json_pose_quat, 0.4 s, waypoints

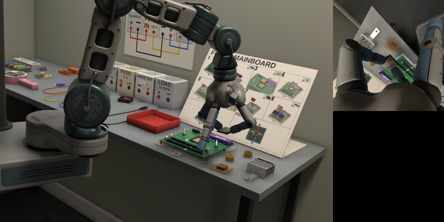R 455 -295 100, 16 -6 -99, -32 94 -10, 26, tips 0 -22 128, 116 0 145, 0 23 128, -115 0 145. Base. Camera -235 -1089 469, 50 81 -29, 86 -50 9
{"arm": {"position": [0.455, -0.295, 0.100], "rotation": [0.074, -0.164, 0.983, -0.041], "gripper": 0.026, "thumb": [0.000, -0.022, 0.128], "index": [0.116, 0.000, 0.145], "middle": [0.000, 0.023, 0.128], "ring": [-0.115, 0.000, 0.145]}, "base": [0.000, 0.000, 0.000]}

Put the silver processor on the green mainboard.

{"arm": {"position": [0.465, -0.249, 0.170], "rotation": [0.192, 0.065, 0.979, -0.026], "gripper": 0.012, "thumb": [0.000, -0.020, 0.126], "index": [0.112, 0.000, 0.148], "middle": [0.000, 0.020, 0.126], "ring": [-0.108, 0.000, 0.150]}}
